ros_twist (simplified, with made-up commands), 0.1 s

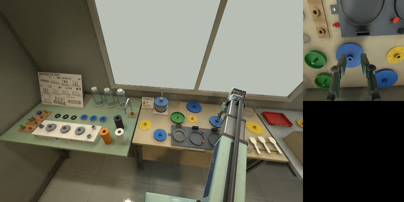R 664 -263 113, 1 0 -100, 1 100 0, 34. Base. Camera 38 181 801, 73 9 -67, 13 -99 0

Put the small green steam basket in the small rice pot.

twist: {linear: {x: 0.082, y: -0.219, z: -0.034}, angular: {x: 0.00, y: 0.00, z: 0.00}}
gripper: {position: 0.034}
cmd_vel: {linear: {x: 0.000, y: 0.000}, angular: {z: 0.00}}
